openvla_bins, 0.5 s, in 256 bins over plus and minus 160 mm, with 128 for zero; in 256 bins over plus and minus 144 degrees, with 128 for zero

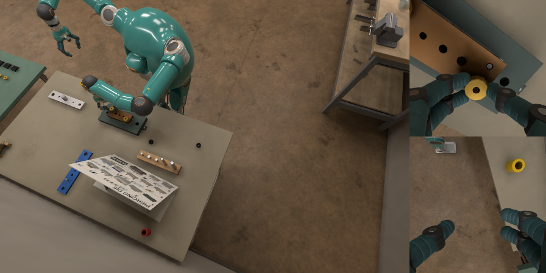R -773 -510 1243, 2 41 91, -61 73 -31, 53, tips 0 -36 145, 12 34 146, -12 34 146. L -546 -164 1227, 1 40 92, -98 16 -6, 17, tips 0 17 145, 12 -16 146, -12 -17 146. Base. Camera 1983, -2 -40 -92

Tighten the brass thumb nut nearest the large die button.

128 128 128 128 128 128 108 128 128 128 128 128 128 128 128 128 129 126 129 129 151 180 4 128 128 128 128 128 128 128 128 128 128 128 128
